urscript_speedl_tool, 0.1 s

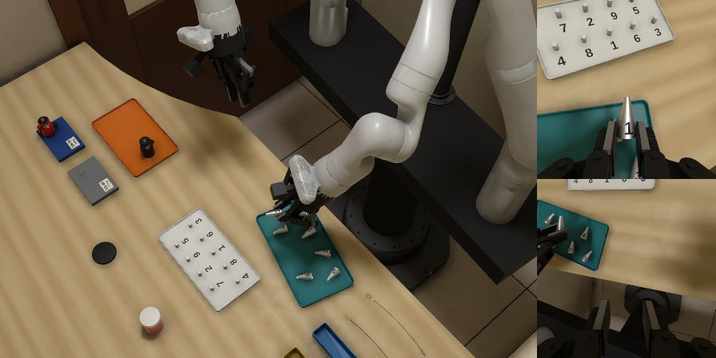R -80 984 810, 17 94 -31, -65 34 68, 29. L 12 1120 617, -53 84 4, -26 -20 95, 16. Camera 2029, -2 85 52, 100 2 0

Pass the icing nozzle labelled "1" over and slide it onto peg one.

speedl(in_tool([0.063, 0.026, 0.015, 0.18, 0.02, -0.07]), a=5) # right
rq_move(169) # right
speedl(in_tool([0.027, 0.059, -0.003, -0.22, 0.25, 0.33]), a=5) # left
rq_move(255) # left
